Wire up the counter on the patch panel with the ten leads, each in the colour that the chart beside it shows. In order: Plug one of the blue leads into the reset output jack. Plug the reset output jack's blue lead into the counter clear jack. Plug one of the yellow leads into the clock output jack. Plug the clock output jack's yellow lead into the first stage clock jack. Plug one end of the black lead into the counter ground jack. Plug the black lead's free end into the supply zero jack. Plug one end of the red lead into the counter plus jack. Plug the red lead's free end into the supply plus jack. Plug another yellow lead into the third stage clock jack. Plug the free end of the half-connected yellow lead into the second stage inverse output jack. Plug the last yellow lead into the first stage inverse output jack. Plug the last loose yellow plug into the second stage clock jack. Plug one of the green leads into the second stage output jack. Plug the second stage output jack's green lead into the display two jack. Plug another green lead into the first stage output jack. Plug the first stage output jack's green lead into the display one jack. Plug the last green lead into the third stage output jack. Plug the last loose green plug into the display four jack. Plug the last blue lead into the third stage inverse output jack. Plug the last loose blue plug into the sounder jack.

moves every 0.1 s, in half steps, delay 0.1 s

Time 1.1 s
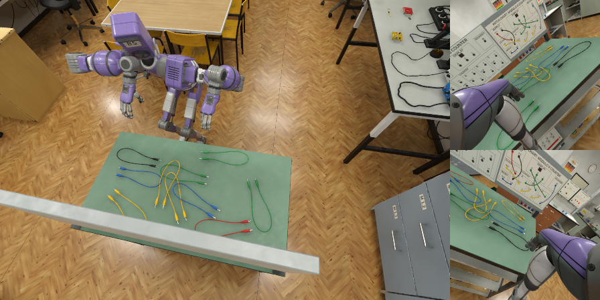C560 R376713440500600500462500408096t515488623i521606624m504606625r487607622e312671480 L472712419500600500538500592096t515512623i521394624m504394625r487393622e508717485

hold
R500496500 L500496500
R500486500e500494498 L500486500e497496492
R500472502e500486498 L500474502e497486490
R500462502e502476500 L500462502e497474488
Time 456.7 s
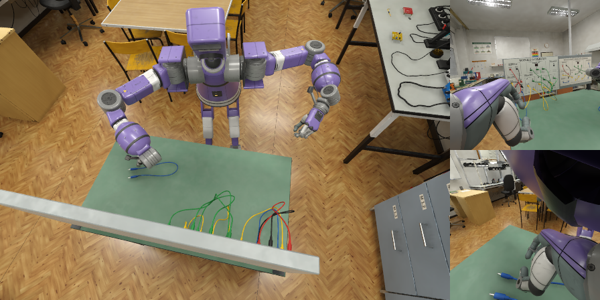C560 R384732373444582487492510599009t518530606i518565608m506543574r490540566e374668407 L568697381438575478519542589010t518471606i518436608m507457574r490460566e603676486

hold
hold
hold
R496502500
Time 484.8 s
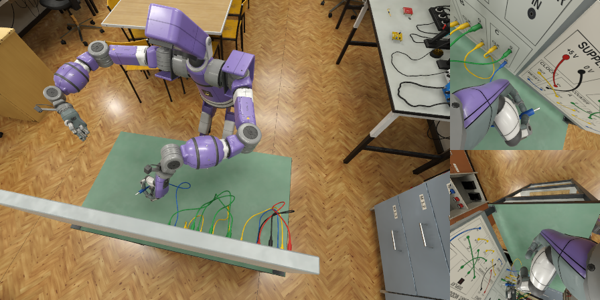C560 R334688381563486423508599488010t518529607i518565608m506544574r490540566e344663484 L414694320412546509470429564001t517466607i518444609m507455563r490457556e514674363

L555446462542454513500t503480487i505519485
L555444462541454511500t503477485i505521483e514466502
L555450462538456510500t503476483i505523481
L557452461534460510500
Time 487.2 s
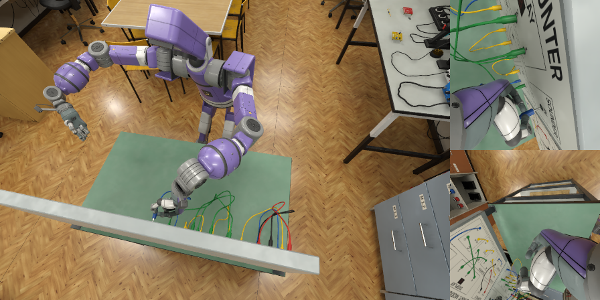C560 R334688381563486423508599488010t518529607i518565608m506544574r490540566e344663484 L435674294406528479469406513002t517466607i518445609m507454562r489456555e514665363

L499498494500498500500
L502498495
hold
L499500498
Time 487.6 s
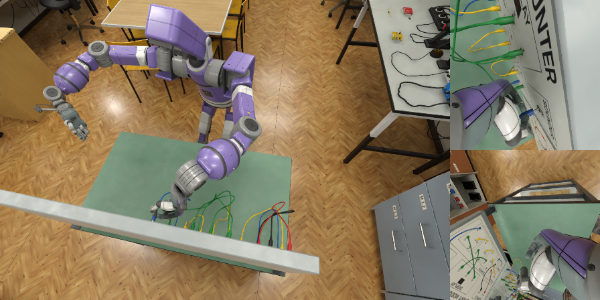C560 R334688381563486423508599488010t518529607i518565608m506544574r490540566e344663484 L435674292407528478469406513002t517466607i518445609m507454562r489456555e513664363

hold
hold
hold
hold
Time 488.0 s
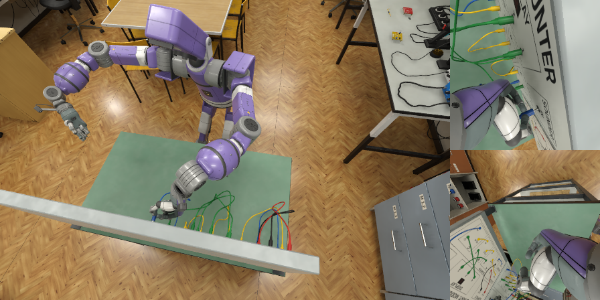C560 R334688381563486423508599488010t518529607i518565608m506544574r490540566e344663484 L435674292407528478469406513002t517466607i518445609m507454562r489456555e512664363

hold
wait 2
L499500494498494501500
L499498489496490502500
L498500486495488503500t501487493i503514491r500501500
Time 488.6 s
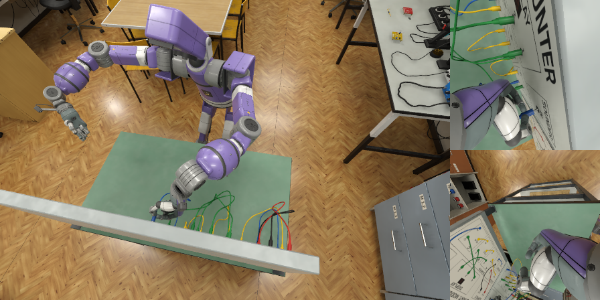C560 R334688381563486423508599488010t518529607i518565608m506544574r490540566e344663484 L435674291407528476469406513002t517466607i518444609m507454562r489456555e512664363

L497500484496488502500t501484491i504516489
L498500487t502482490i504518487
L498500492t503480488i505520485
Lt504478486i505522482
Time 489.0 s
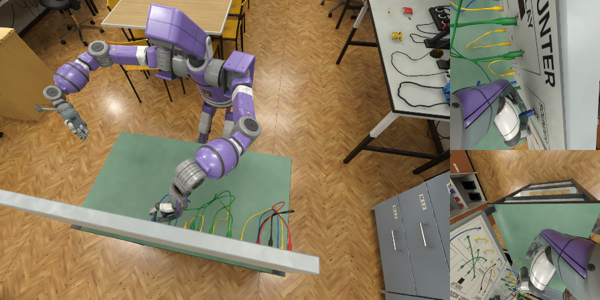C560 R334688382563486423508599488010t518529607i518565608m506544574r490540566e344663484 L435674289408526470469406512001t515465607i518444609m507454562r489457555e512664363

Lt505476484i506523480
Lt503481489i504519486
L499500498t501493497i501507496
L500500500t500501500i500499500
Lt500502500
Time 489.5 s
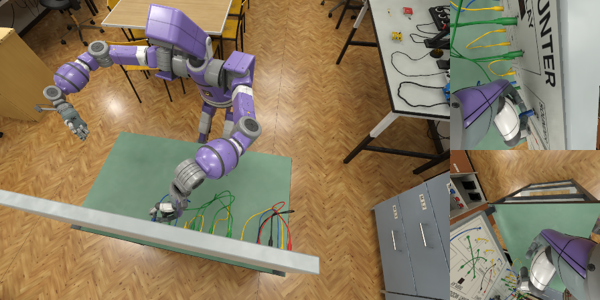C560 R334688381563486423508599488010t518529607i518565608m506544574r490540566e344663484 L435674289409526469469406513001t515465607i518444609m507454562r489457555e513664363

L499500503t500503500i500498500
L499500507t500503501i500497500
L502500513t500504500i499493499m500501502r500501502
L503500516t501502500m500502506r500501505
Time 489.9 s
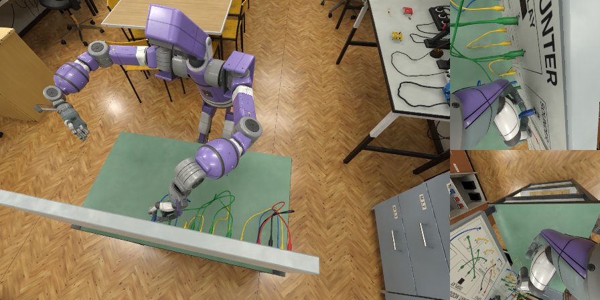C560 R334688381563486423508599488010t518529607i518565608m506544574r490540566e344663484 L435674290409526469469406513006t515468607i518441609m507454562r489457555e514665363

L504502518t502500500i500497499m500502507r501503506e521500501
L501502515t502499500m500502508r501502507
L494502512m499500506r500501505
L495504507m499500504r500500504
